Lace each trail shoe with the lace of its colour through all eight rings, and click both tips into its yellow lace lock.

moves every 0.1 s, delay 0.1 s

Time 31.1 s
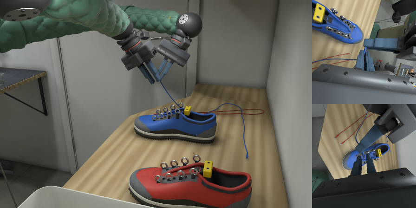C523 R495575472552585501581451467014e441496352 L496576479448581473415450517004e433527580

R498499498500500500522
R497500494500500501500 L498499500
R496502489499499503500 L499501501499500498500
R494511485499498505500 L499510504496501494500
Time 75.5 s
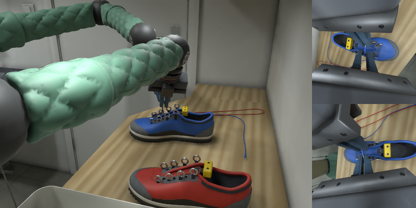C523 R501588451490588546599510502004e439536318 L501587458531592475407535512014e429524584

hold
R499498499501499500510
hold
R499498499500500500500
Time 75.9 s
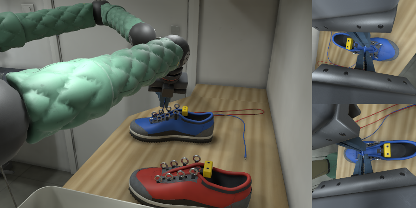C523 R501589451490588546599510502006e439536318 L501587458531592475407535512004e429524584

hold
R498498499500500499522
R498498494500501498500
R498498488500502497500 L499499500501500500500
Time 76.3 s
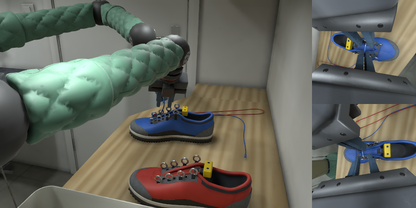C523 R501588451490588546599510502035e439536318 L501587458531592475407535512004e429524584

R497500481501503495500 L500502501504499500500
R497502476501503494500e490501478 L502505501507498499500
R498503478500503495500 L504507500508498499500
R498502486500502497500 L503508499506498499500
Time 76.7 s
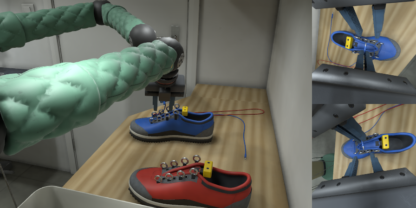C523 R500589443498588547600503498036e435535309 L502589458532593481407534513004e431523582

R498501494 L502508500
R498499498500500499500 L501505500501500500500
L500501499
hold
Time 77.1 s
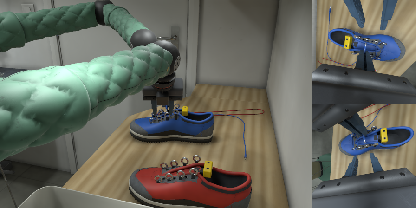C523 R500590440502588547600500496036e433535306 L504593458532594486407534513004e433523580

R499499499
hold
hold
hold
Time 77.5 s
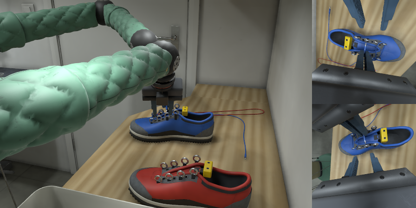C523 R500590440502588547600500496036e433535306 L504593458532594486407534513004e433523579

R499499501500501500478 L499499499500501500500
R500501502 L499501499499502500500
R501503503501502500500 L500502499498503500500
R501504504501503500500 L501503499498503501500e503503497
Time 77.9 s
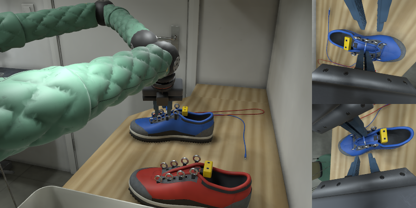C523 R500591441502588547600500495016e433535306 L504593458532593485407534515004e433524579

R502505505501504500500 L501504498497504501500
R502505505501504500500 L501504497495504500500
R501505505500503500500 L500502495495503500500
R501505505500503500500 L499501492495502501500
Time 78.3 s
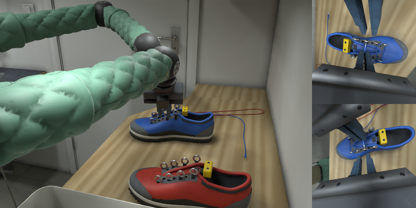C523 R501594443505588548599500490014e434537308 L505596457530593478408534518004e432525581

R502505504 L498500490
R502506503501501499500 L498499490
R502505502 L498498491
R501504501500501500500 L498498493
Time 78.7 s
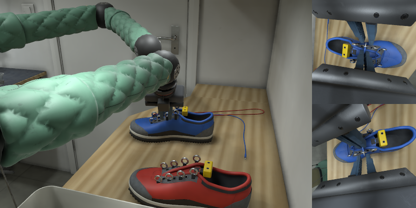C523 R503597445506587548599500487014e435538309 L504596453529592474408534518004e433527580

R500502501 L498498496
L498499498
hold
hold
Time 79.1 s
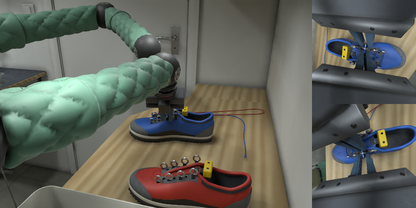C523 R503598446506588548599500486014e435539310 L504596452529592474408534518004e434527579

R499498499500500500486
L499498499
hold
hold
L499498499500500500510
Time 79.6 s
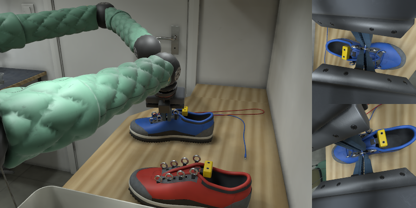C523 R503598445506588548599500486004e435539310 L504596452529592474408534518004e434527579

hold
hold
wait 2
R499499498 L498495500
R499499496 L497491502
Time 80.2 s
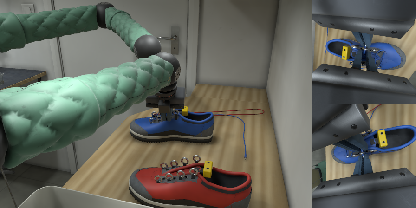C523 R503598445506588548599500486004e435539310 L504596452529592474408534518014e434527579

R498498493497501500500 L498486502500500502500
R497497491494502501500e503490507 L501483502499500505500e503500497
R497497492491503501500 L508484500498500509500e507496492
R498496494490504501500 L514488498497499512500
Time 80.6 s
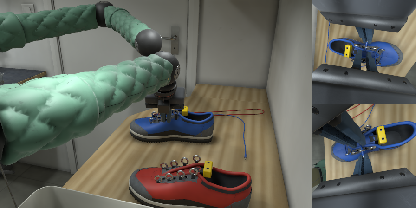C523 R503598443506590544599500485004e435536310 L504591453526593474407531518014e433525580

R498498495493503501500 L519492496497499514500
L521498496496499514516
L520500495496499513500
L517501495497499511500
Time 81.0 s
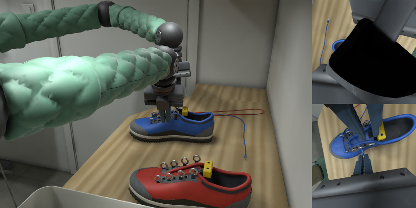C523 R502598441507594535598500481004e436531313 L512589452507595469402512516014e438525574

L511504497498500507500
L505507499499500504500
L501509499
L499508499
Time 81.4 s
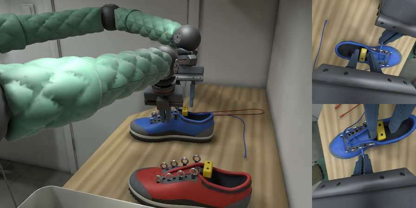C523 R502598441507594535598500481004e436531313 L518591451495594466401500515030e442528569

L499505499
L499501499
L499499499
L499499500500500500470
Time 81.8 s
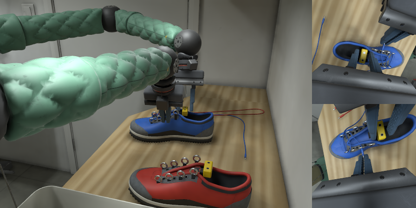C523 R502598441507594535598500481004e436531313 L518594451495594466401500515030e443530569

hold
hold
L499498499
hold
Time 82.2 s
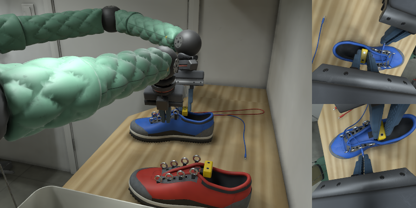C523 R502598441507594535598500481004e436531313 L518594451495594466401500515018e442530569

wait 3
R499498498501499500500
R500497496502499499500
R501496493503499499500
R502496491503499500500
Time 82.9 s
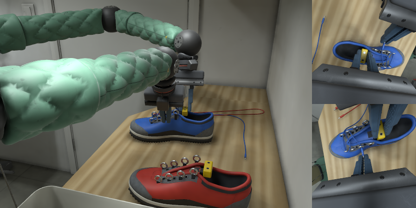C523 R503597440507593537598500482004e436531312 L518594451495594466401500515018e442530569

R502495490500500500500
R501493489495501500500
R499492489492501500500
R498491489490500499500e504482512
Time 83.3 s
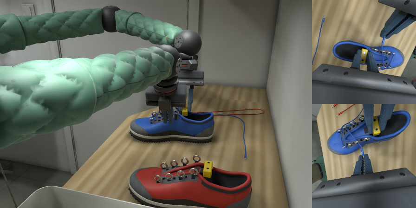C523 R504596436507594534598499482004e434531309 L518594451495594466401500515018e442530569

R495487485486497496500e503475511 Le504500493
R492482481483495493500e501472510
R491479477484495493500e498471506
R493476475486495494500e496473503
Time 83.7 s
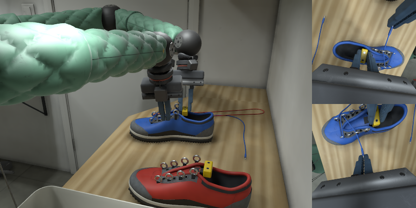C523 R502590429512598514599489488004e434519312 L518594451495594466401500515018e442529569

R494473473488496495500e494476499
R495472472490497496500e493480496
R496471472491498497500e492481494
R496471473492498496500e491480494
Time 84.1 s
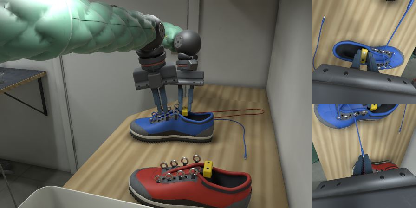C523 R499579418519598498598481496004e430506309 L518594451495594466401500515018e442529569

R496473477493498496500
R497473484496498496500
R499476501504498496500
R501480518513498495500 L499498500501500500512
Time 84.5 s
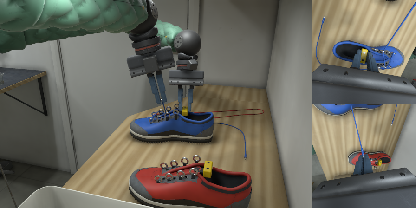C523 R498568410525597492597475501004e425497305 L518594451495594466401500514018e442529569

R504483530519499495500
R505483536521499495500e506520498
R505484540517499496500e509516506 L499495499
R504487542512500497500e514512518 L499490500
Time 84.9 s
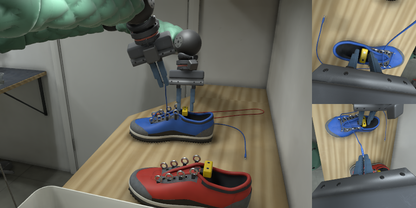C523 R501561424532593517595469495004e424501302 L518594451495594467401500514030e443529568

R504491545507500498500e518507530 L499482505499500500500
R505493547e521504540 L500475514498500499500
R506500549e522505545 L500476530497500498500
R507507549500500499500e521509546 L499481545496500498500
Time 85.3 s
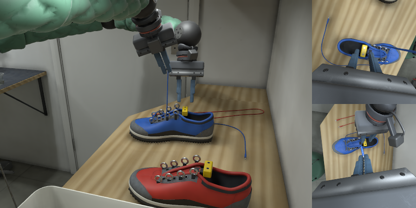C523 R504558444533591525594467492004e431502313 L519586455496593465401501514030e440527571

R508516549502500499500e521517545 L497488556496500498500
R507523546505500500500e519524539 L494493559496500497484
R507530540508500501500e517535529 L493496560495499497500
R506534534511500501500e515541522 L492497559495499497500
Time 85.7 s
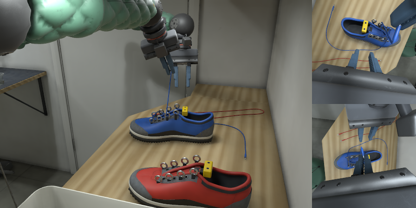C523 R508566465533590529594468491004e439506331 L518582480500591458401506514019e427528587

R504535526511499502500e512542516 L492497552496500498500
R502532518509499502500e509540511 L492498538496500498500
R501531513508499502500e507539508 L492501511
R502528509507499502500e505535506 L492503484
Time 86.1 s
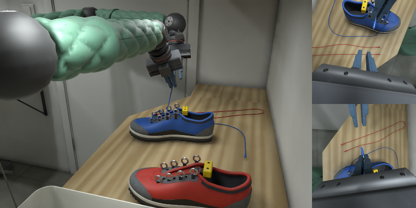C523 R510582476530586542595473487004e443521336 L515582500503588452401510512014e411532600

R504519502506499502500e503528503 L495505470
R504511497 L496505469
R502502496502500500500 L496503478
L496501487
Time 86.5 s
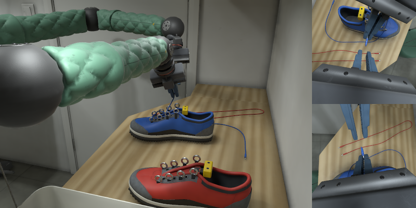C523 R512590477528583548596476487004e444530336 L513585489503588452401510513014e414532598

R498498499500500500500
L499498498
hold
hold
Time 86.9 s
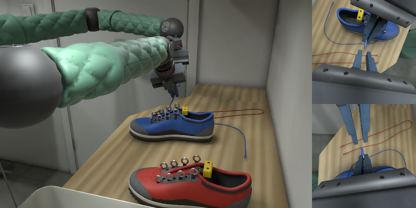C523 R512590477528583548596476487004e444531335 L513585487503588452401510512014e415533597

hold
hold
R499498500
L498500498
L498503495
